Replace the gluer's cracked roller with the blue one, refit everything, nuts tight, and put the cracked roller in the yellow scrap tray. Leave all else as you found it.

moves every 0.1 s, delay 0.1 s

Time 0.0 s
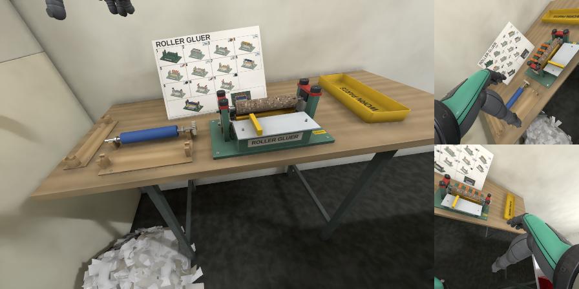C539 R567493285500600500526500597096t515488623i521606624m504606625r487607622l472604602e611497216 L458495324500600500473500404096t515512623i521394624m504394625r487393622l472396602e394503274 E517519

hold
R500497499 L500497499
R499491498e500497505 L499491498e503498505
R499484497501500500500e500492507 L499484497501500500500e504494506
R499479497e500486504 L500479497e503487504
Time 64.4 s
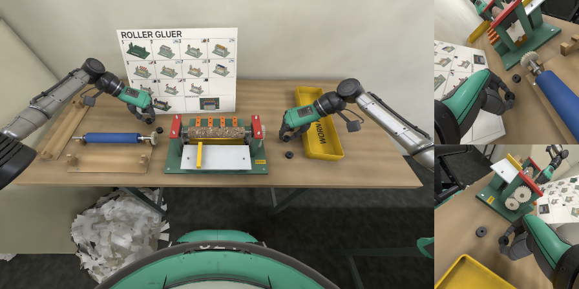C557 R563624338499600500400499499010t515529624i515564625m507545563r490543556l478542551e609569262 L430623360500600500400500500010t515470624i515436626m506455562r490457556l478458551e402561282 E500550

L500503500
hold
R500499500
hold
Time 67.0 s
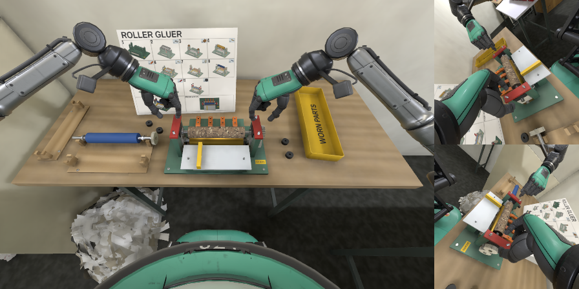C557 R530590331497600500400497500020t515522624i515572625m506544574r490540566l478540559e605565271 L465589333503600500400503500021t514478625i515428626m506457574r490460566l479461559e388554272 E500550

R499515500 L502517499
R500508500 L500509500
hold
hold
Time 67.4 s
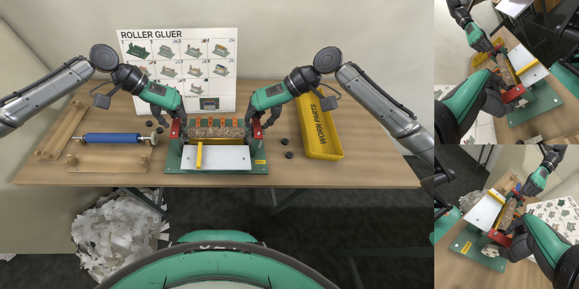C557 R529597331497600500400497500020t515522624i515572625m506544574r490540566l479539559e605567270 L467596331503600500400503500021t514478625i515428626m506457574r490460566l479461559e389557270 E500550

hold
hold
hold
Lt501499500i500503500
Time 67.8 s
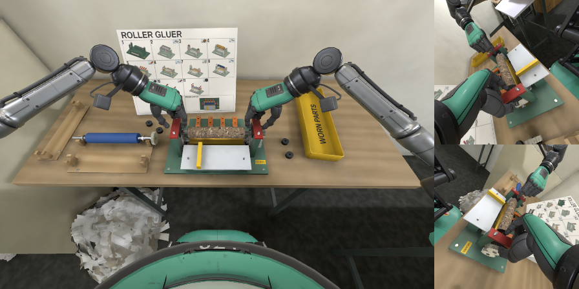C557 R529597331497600500400497500020t515522624i515572625m506544574r490540566l479539559e605567270 L467596331504600500400504500021t514478625i515428626m506457574r490460566l479461559e389557270 E500550

Rt500504500i500495500 Lt501494500i500507500
hold
Rt500499500i500495500 Lt500495500i500507500
Ri500495500 Lt500495500i501508500
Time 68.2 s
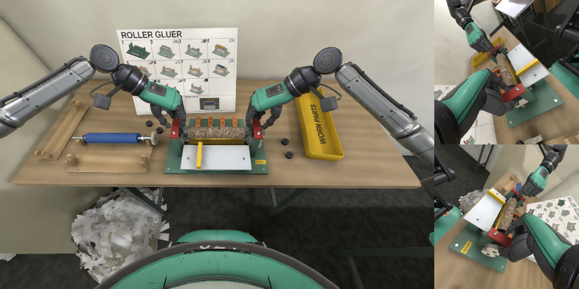C557 R529597331497600500400497500017t515524624i515568625m506544574r490540566l479539559e605567270 L467596331503600500400503500013t515473625i515433626m506457574r490460566l479461559e389557270 E500550

Rt500498500i500495500 Lt500496500i500502499
Ri500497500 Lt500500499i500504499
Rt500505500i500496499r500500499 Lt500494498i501511497m500500499r500500499
Rt501511498i501491497m500500497r500500497l500501498 Lt501487496i503518495m500500497r500500497l501500497
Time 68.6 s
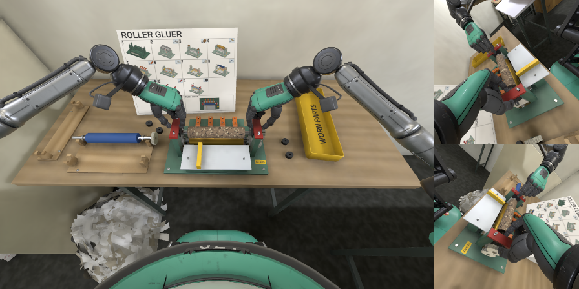C557 R529597331497600500400497500016t515523624i515565626m506544574r490540566l479539559e605567270 L467596331504600500400504500010t515471624i515435626m506457574r490460566l479461559e389557270 E500550

Rt501517496i502485495l500500497 Lt501483495i503522493
Rt501514497i502487496m500500497r500500497l501500497 Li503520493m500500497r500500497
Rt501511497i502485495m500500497r500500497l501500498 Lm500500497r500500497l501500497
Rt501512497i503484495m500500497r500500497l501501498 Lm500500497
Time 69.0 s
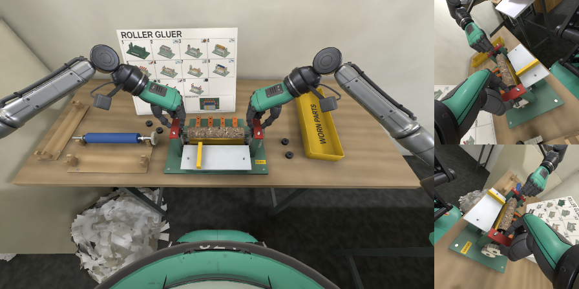C557 R529597331497600500400497500009t515529623i515563625m506544570r490540562l479539556e605567270 L467596331504600500400504500009t515470624i515437626m506457570r490460562l479461556e389557270 E500550

R501496500t501513497i503483495m500500497r500500497l500500498 L499495500m500500497r500500497
R500490500m500500497r500500497l500500498 L499489500m500500497r500500497l500500498
R500486500m500500497l500500498 L499484500
R500484500 L499483500m500500497r500499497l500499498
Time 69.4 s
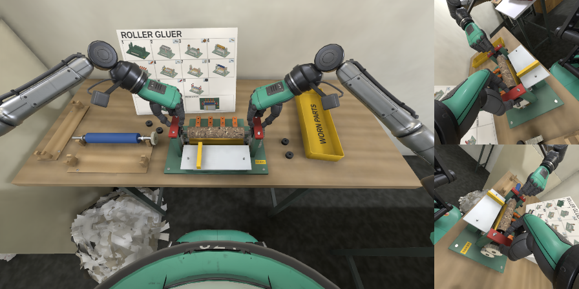C557 R529594331497600500400497500009t516529624i516563625m506544567r491540559l479540553e605566271 L467592331504600500400504500009t515470624i515437626m507456566r490460559l479461553e388556271 E500550

R502482499m500500497r499501498l500501498 L498480500500496500500
R504480499500499500500 L498477501500489500500
R514490499 L496479503501483500500m500499498r499499499l500499499
R527507499500499500500t501515496i502485495m500501498r500502499l500501499 L493486506500481500500
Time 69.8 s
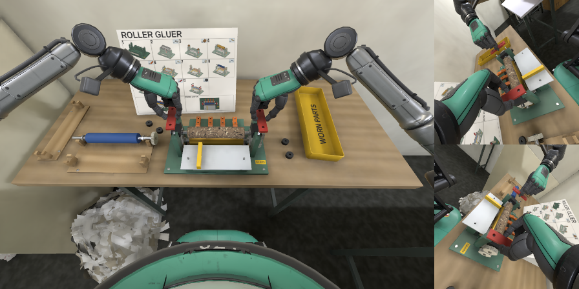C557 R532588331497600500400497499010t515528624i516562625m506544564r490540557l479541552e606564271 L466584332503600501401503486009t515471624i515437626m507456564r490459557l479460552e386553269 E500550

R536521499 L487500510500482500500
R538527500500499500500e516496480 L479517516500482500500r500498499l500499500
R537528500 L473529520500482500500
R536528499500499500500r500501499 L471535522500482500500e494501488
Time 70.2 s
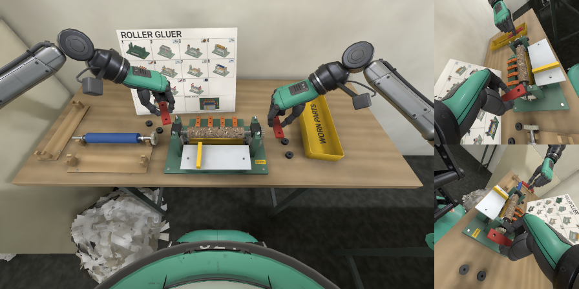C557 R547598331496600500400496498010t515528624i516562625m506545562r490542556l478541551e612563263 L457590338503600501409503460009t515471624i515437626m507455563r490457556l478458551e383552264 E500550

R534530499 L470537523501482500500
R532533499500499499500 L470538523501482500500
R525532499 L470538522501482501500
R516527500 L471537522501482501500
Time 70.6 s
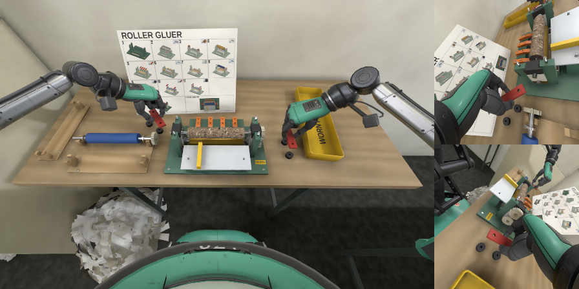C557 R561612331496600500400496496010t515528624i516562625m506545562r490543556l478541551e614564258 L445606348503600502423503437009t515471624i515437626m507455563r490457556l478458551e382555261 E500550

R507524500500499500500 L474537520501482500500
R503523500 L479536516500482500500
R501520499 L487528510500487500500
R501515499 L495519504501493501500
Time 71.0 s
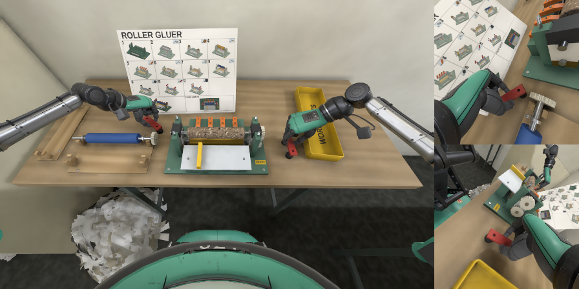C557 R563623331496600500400496495010t515528624i516562625m506545562r490543556l478541551e613567257 L436621355503600502440503420009t515471624i515437626m507455563r490457556l478458551e384559261 E500550

R500508500 L499510500
R500502500
L501500500
hold
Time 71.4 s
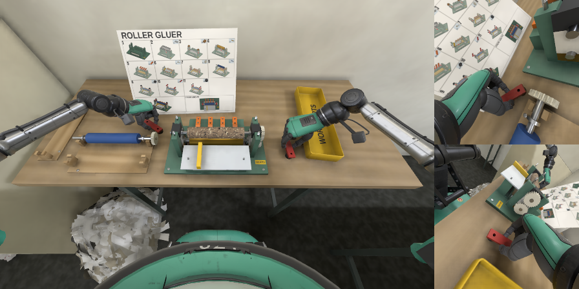C557 R563625331496600500400496495010t515528624i516562625m506545562r490543556l478541551e612567257 L435624356502600503442503419009t515471624i515437626m507455563r490457556l478458551e384560261 E500550

hold
Rt502514496i502486495 Lt502484495i503518494
Rt501507498i501493498 L500499500t501492498i502509498
R500498500t500499500i500501500 Lt500501500i500499500
L500498500
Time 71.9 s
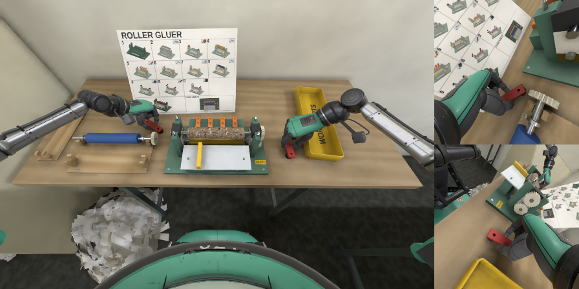C557 R563625331496600500400496495010t516528624i516562625m506545562r490543556l478541551e612567257 L436624356502600503442503419010t515471624i515437626m507455563r490457556l478458551e384560261 E500550

Rt500499500i500501500 Lt500501500i499499500
Rt500498500i500502500 Lt500502500i500499500
R500497499t500497500i500503500 L500496500t500503500i500497500
R500489499t500491500i500510500m500500502r500498503l501498502 L500483500t500509500i500490499m500502503r500501502l500500502
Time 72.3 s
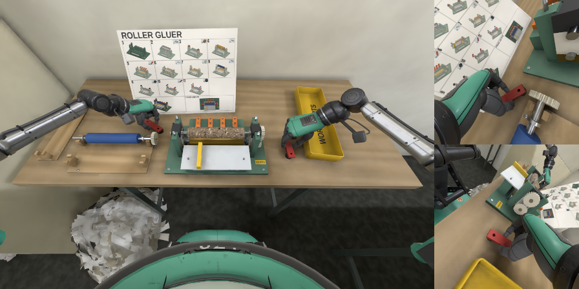C557 R563624331496600500400496495014t515526624i516565626m506545562r490543556l478541551e613567257 L436623356502600503442503419013t515473624i515435626m507455563r490457556l478458551e384560261 E500550

R500481500t500488500i500514500m500499506r500498506l500498505 L500473499t500513500i500486499m500501507r500502506l500501503
R500477500t500491500r500499505 L499479499t500510500m500501509r500501504l500501503
R500478499m500500506r500500503 L499492500t500505500r500503504l501502506
R499486500m500500506r500500502l500500502 Lm499500504r500502504
